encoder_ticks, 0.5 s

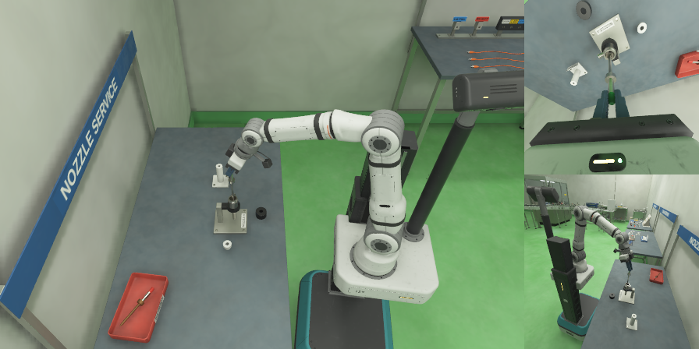R joints 103 8 105 -1 42 1, -63 -528 292, -10 -41 -91, 97 -23 -1, 11. Torso joints 440. Base. Camera 848 -293 1244, -69 -9 -72, -14 99 0
3219,2137,3239,2039,2530,2055,11,440,0,0,2048

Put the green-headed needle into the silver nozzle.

3220,2182,3320,2037,2405,2058,0,440,0,0,2048
